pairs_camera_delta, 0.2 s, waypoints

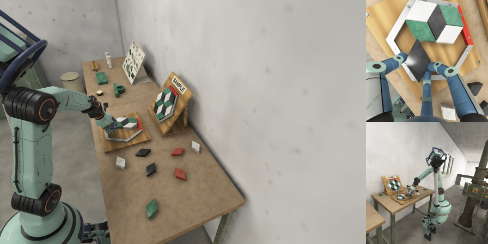R -414 37 1185, 16 48 86, 85 37 -37, 32, tips 0 -53 147, 7 6 147, -9 6 147. Base. Camera 871, 3 -77 -63

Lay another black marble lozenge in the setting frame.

position x=-20 y=-19 z=+29 rotation rx=+0.5 ry=+1.3 rz=+2.8 grip=-15 thumb thumb_x=+0 thumb_y=+9 thumb_z=+0 index index_x=-2 index_y=-5 index_z=-2 middle middle_x=+2 middle_y=-6 middle_z=-2 | base forward=+0 left=+0 turn_left=+0.0
